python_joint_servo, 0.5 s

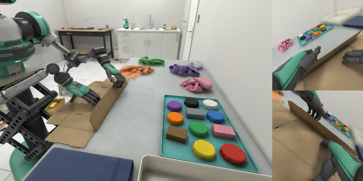R joints 34 28 -43 112 20 -80 45, 496 -64 827, -3 10 -99, 99 11 -2, 96, tips 15 -30 113, 21 123 112, 4 125 113, -13 125 109, -29 119 90. L joints 43 18 -31 91 34 -69 26, 598 52 870, -2 -29 -96, -98 21 -5, 0, tips 64 -96 79, 23 -81 105, 5 -83 112, -13 -73 104, -31 -68 91. Torso joints 242. Base. Camera 879 -609 1228, -18 86 -47, 98 21 0
right.servo_j([0.602, 0.496, -0.752, 1.948, 0.347, -1.392, 0.788])
right.gripper.move(0.096)
right.move_thumb(0.015, -0.030, 0.113)
right.move_index(0.021, 0.123, 0.112)
right.move_middle(0.004, 0.125, 0.113)
right.move_ring(-0.013, 0.125, 0.109)
right.move_little(-0.029, 0.119, 0.090)
left.servo_j([0.751, 0.320, -0.548, 1.582, 0.591, -1.213, 0.453])
left.gripper.move(0.000)
left.move_thumb(0.064, -0.096, 0.079)
left.move_index(0.023, -0.081, 0.105)
left.move_middle(0.005, -0.083, 0.112)
left.move_ring(-0.013, -0.073, 0.104)
left.move_little(-0.031, -0.068, 0.091)
torso.move(0.242)
base.move(0.000, 0.000, 0.000)

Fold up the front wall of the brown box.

right.servo_j([0.614, 0.479, -0.752, 1.890, 0.403, -1.412, 0.764])
right.move_thumb(0.015, -0.031, 0.112)
right.move_index(0.021, 0.124, 0.112)
right.move_middle(0.003, 0.115, 0.119)
right.move_little(-0.030, 0.120, 0.089)
left.servo_j([0.979, 0.236, -0.524, 1.308, 0.654, -1.236, 0.355])
left.move_index(0.023, -0.080, 0.105)
left.move_middle(0.005, -0.084, 0.111)
left.move_ring(-0.013, -0.078, 0.106)
left.move_little(-0.031, -0.069, 0.091)
